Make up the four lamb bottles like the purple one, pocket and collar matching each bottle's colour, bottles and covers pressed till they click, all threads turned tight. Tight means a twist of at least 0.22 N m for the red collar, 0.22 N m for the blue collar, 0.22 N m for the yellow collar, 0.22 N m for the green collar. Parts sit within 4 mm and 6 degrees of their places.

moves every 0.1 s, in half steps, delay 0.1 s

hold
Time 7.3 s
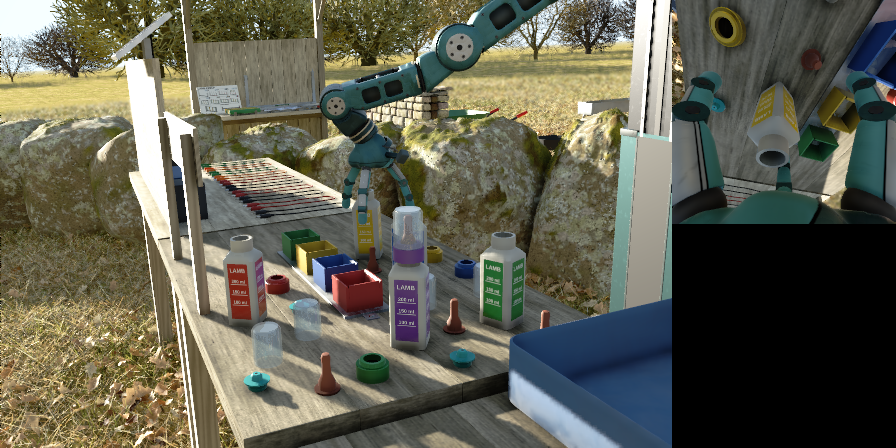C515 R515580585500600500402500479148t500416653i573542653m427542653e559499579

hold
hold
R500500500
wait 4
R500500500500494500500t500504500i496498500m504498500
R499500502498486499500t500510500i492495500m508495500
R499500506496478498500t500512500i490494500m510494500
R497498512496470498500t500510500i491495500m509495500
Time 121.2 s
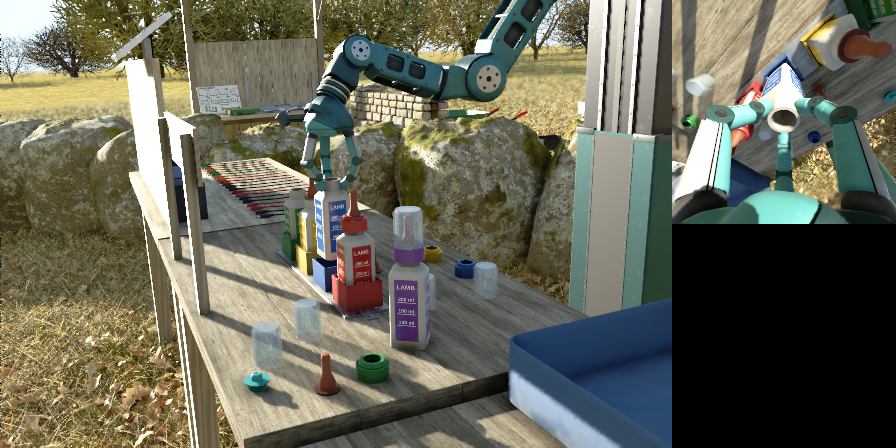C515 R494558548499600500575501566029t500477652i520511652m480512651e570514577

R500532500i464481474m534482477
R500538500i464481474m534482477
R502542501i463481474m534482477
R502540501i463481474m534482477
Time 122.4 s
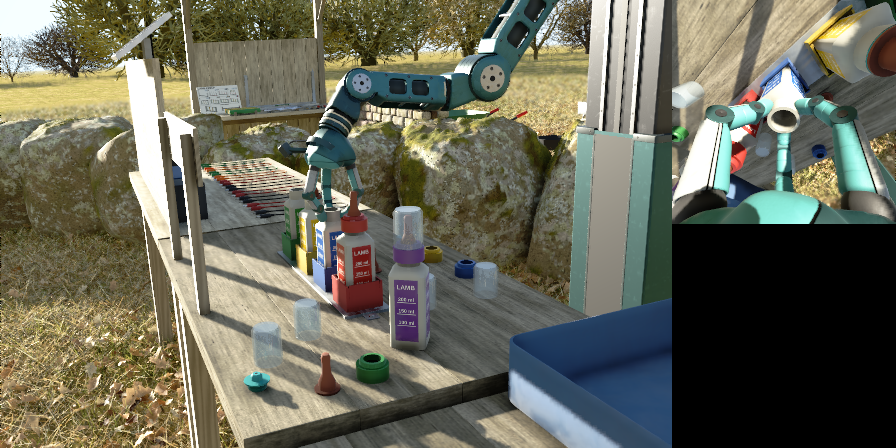C515 R494573548498600500575502566029t500477651i520511652m480512650e570514577

R503514499
R503504499
R503494499
hold
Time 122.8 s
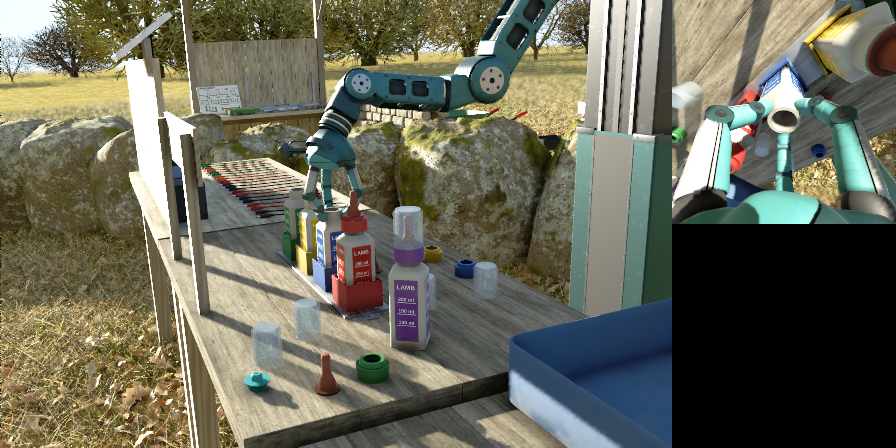C515 R494573548499600500575501566029t500478651i520511652m480512650e571515577

R503494499
hold
hold
R501498498t500521490i473484484m525485485
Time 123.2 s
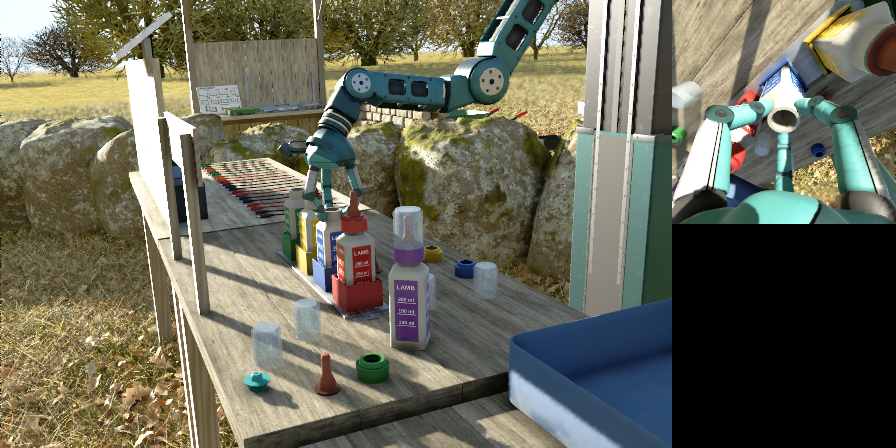C515 R494573548499600500575501566029t500477651i520511652m480512651e571515577

R501500498t500499500i499500500m501500500
R503502499i501500500m499500500
R501504498t500499500
R499488497t500499499i501500499m499501499
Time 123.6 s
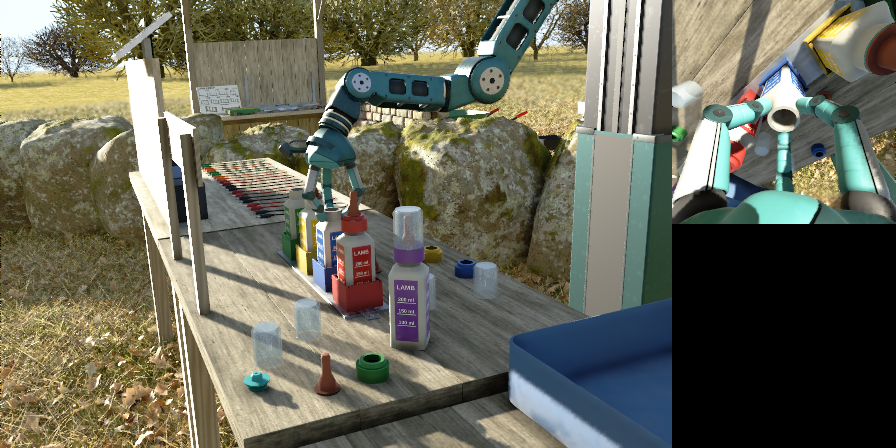C515 R494573548499600500575501566034t500475652i522513653m478513651e571515577

R500468500t500498500i501501500m498501500
R508454512t500491500i508505500m492505501
R521456533t500491501i510506500m491505502
R536476562501500498500t500493501i508504500m493504501
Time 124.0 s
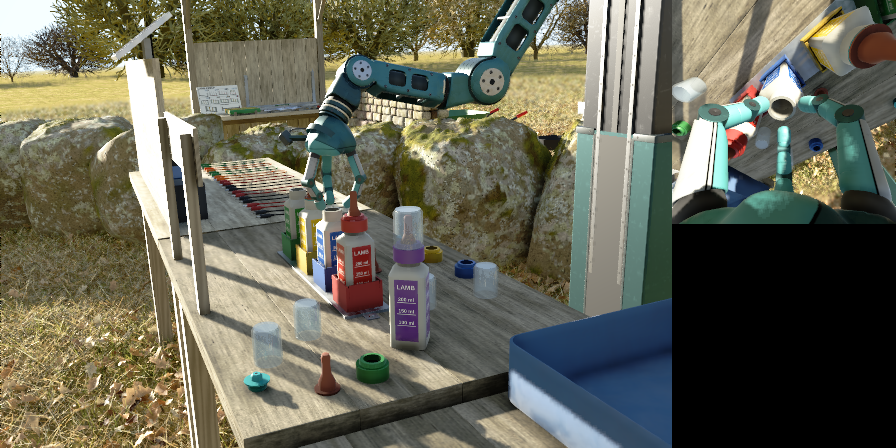C515 R495565549499600500575501566044t500469652i526515653m474515651e572516577

R547496582501498498500i503502500
R551516592t500498500
R553526593501498498500t500499500
R552532590501498498500
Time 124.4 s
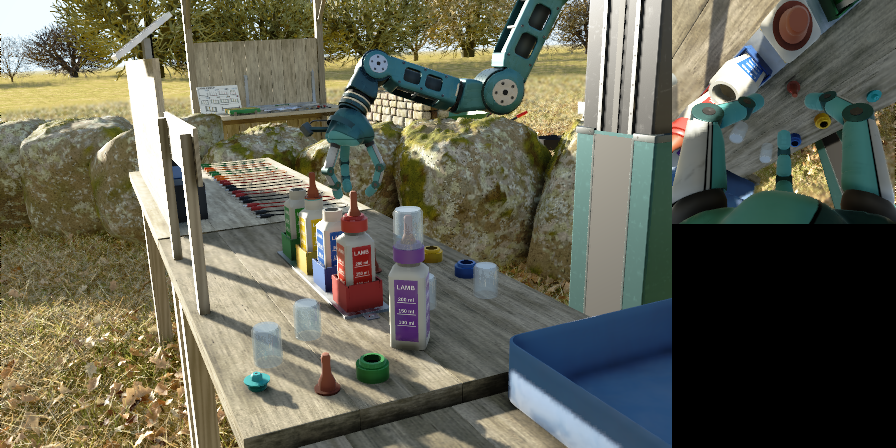C515 R505566567499600500574500567056t500464652i532518653m469518652e581521585

R551536588
R549540587500498500500
R549542587
R547544586501498498500
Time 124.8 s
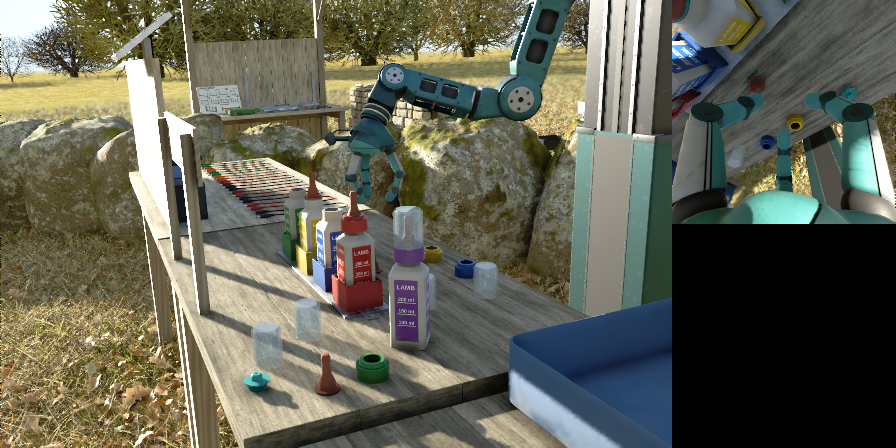C515 R517574587499600500573501568056t500464652i532518653m469518652e594526591

R548546584
R548548584
R547552582
R545556576
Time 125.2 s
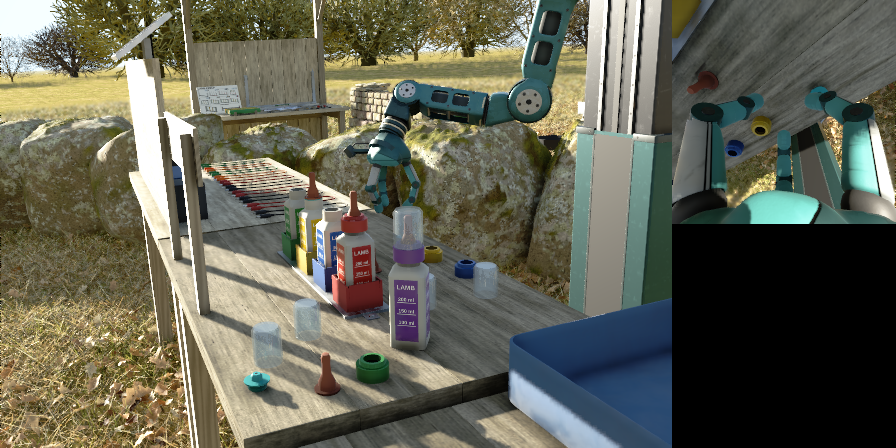C515 R527584606500600500573500569056t500464652i532518653m469518652e602528595

R540558568503502499500
R526552544
R514542523500504500500
R506524511
